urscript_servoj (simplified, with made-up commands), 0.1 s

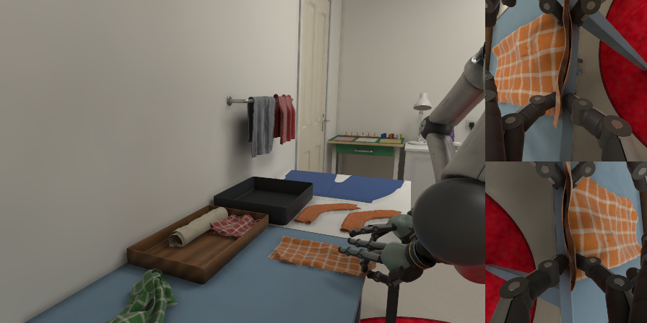R joints 34 48 -120 116 47 -33 63, 339 -80 10, 62 46 -63, 71 1 70, 0, tips 0 -6 145, 23 86 142, 0 11 148, -23 78 145. L joints 34 38 -120 113 52 -41 60, 341 24 10, 63 -44 -64, -71 0 -71, 0, tips 0 4 144, 23 -85 142, 0 -12 147, -23 -89 140. Torso joints 817. Camera 283 869 448, 43 -88 -19, -90 -44 0
right: servoj([0.5904, 0.8373, -2.0861, 2.0180, 0.8238, -0.5726, 1.1009])
right: rq_move(255)
right: set_thumb([0.000, -0.006, 0.145])
right: set_index([0.023, 0.086, 0.142])
right: set_middle([0.000, 0.011, 0.148])
right: set_ring([-0.023, 0.078, 0.145])
left: servoj([0.5917, 0.6622, -2.0989, 1.9719, 0.9087, -0.7125, 1.0539])
left: rq_move(255)
left: set_thumb([0.000, 0.004, 0.144])
left: set_index([0.023, -0.085, 0.142])
left: set_middle([0.000, -0.012, 0.147])
left: set_ring([-0.023, -0.089, 0.140])
set_torso([0.817])

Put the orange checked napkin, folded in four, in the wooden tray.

right: servoj([0.5892, 0.8371, -2.0860, 2.0201, 0.8263, -0.5732, 1.0981])
right: set_thumb([0.000, 0.005, 0.139])
right: set_middle([0.000, -0.010, 0.138])
left: servoj([0.5898, 0.6610, -2.0985, 1.9737, 0.9130, -0.7139, 1.0489])
left: set_thumb([0.000, -0.004, 0.140])
left: set_index([0.023, -0.090, 0.139])
left: set_middle([0.000, 0.005, 0.140])
left: set_ring([-0.023, -0.085, 0.142])
